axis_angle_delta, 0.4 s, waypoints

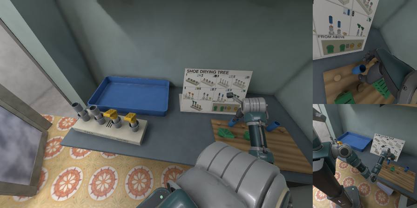R 134 -673 916, 1 1 -100, 0 -100 -1, 47, tips 15 16 124, 24 77 125, 6 78 126, -10 40 66, -21 39 60. Base. Head -37 48. Camera 112 -53 1476, 53 -40 -75, -60 -80 0

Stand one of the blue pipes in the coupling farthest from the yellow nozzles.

position: -0.1 -0.1 -2.0; rotation: -0.78 -0.61 0.15 0.1; thumb: 0.0 0.0 0.0; index: 0.0 0.0 0.0; middle: 0.0 0.0 -0.1; ring: 0.0 0.0 0.0; little: 0.0 0.0 0.0
base: 0.0 0.0 0.0
